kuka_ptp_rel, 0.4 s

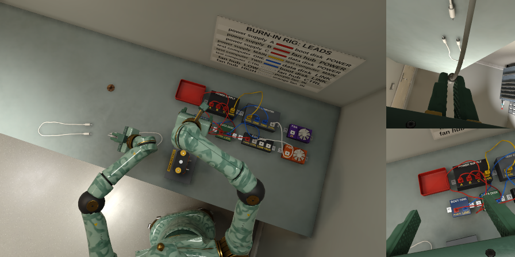R joints 147 21 -101 64 -133 123 -155, 650 -212 356, 49 -29 -82, -51 -86 0, 90. L joints 124 4 -112 68 116 -137 -10, 675 159 153, 42 73 -54, -88 47 -3, 10. Torso joints 192. Base. Camera 434 -142 1272, 18 -5 -98, -21 -98 1

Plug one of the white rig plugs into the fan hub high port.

R: PTP_REL {A1 -0.02, A2 -0.03, A3 0.00, A4 -0.05, A5 0.00, A6 -0.01, A7 -0.02}
L: PTP_REL {A1 8.27, A2 1.45, A3 4.29, A4 8.00, A5 0.09, A6 -1.57, A7 -3.99}
L: GRIP(0.0)
